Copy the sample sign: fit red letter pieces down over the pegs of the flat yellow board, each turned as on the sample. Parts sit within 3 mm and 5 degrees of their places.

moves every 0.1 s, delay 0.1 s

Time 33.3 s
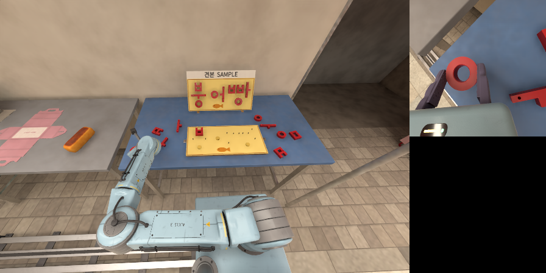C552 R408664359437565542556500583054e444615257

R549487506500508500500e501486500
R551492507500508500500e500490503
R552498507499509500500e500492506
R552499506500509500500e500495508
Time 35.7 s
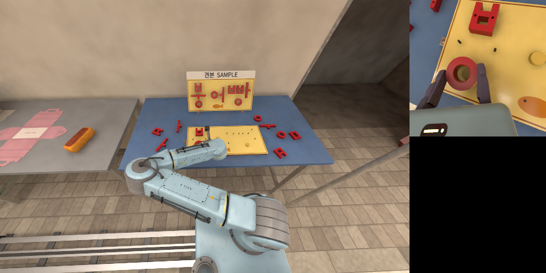C552 R497670371464566567588500547054e449613295

R500508500
R500508500
R500507500
R500506500
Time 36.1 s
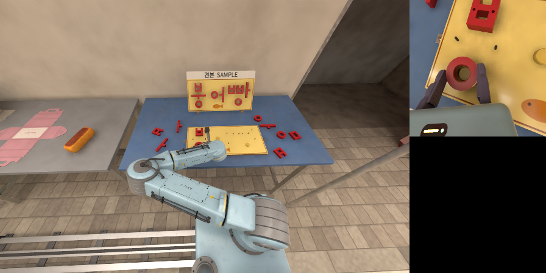C552 R497673371464566567588500547054e449615295

R500505500
R500503500
R500501500
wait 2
R500501500500500500510
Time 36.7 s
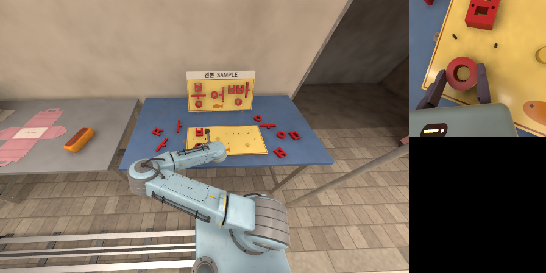C552 R497674371464566567588500547054e449616296

R500501500500500500506
hold
hold
R500499500
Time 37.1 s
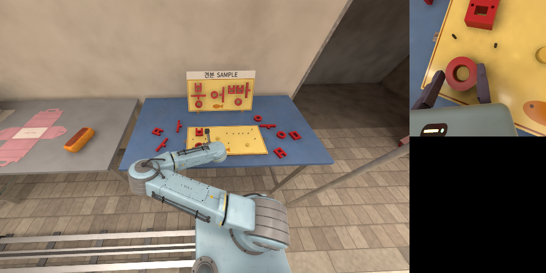C552 R497675371464565567588500547061e449616296

R501497500
R501491501
R500483501500499500500
R492476500500496500500e499484494
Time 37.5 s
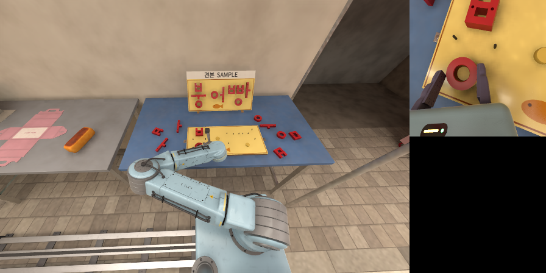C552 R497672371464565567588500547061e450613296

R479472501500493500500
R464474502500490500463
R454481502500487500500
R448489503500485500500e494494477
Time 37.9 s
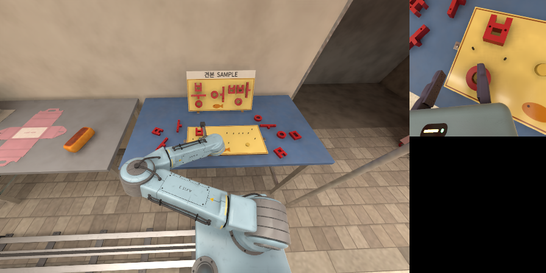C552 R486660372456566562582500558058e448605288

R446495503500485500500e494501479
R446499503500485500500e495503483
R447500503500485500500e497504489
R447503503500485500500
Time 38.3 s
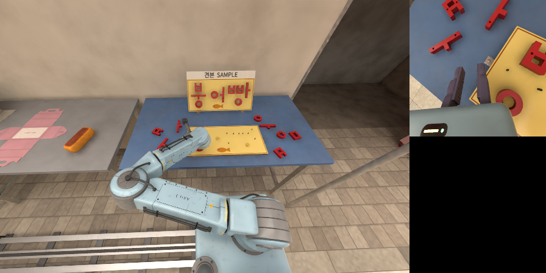C552 R462659372444566550567500575024e446606281

R449506502500486500500
R455510502500488500500
R464513501501491501500
R476515501500493501500e499513501
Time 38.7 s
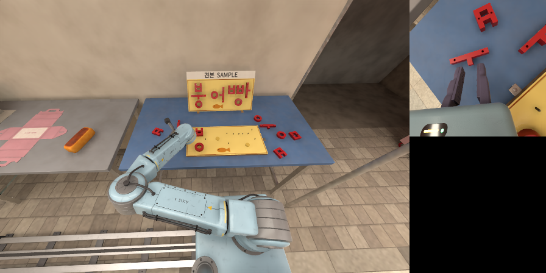C552 R441662373435566538551500586024e446610279

R487515501500495500500e500513504
R495510501e500510503
R499504500e500503501
Re500499500
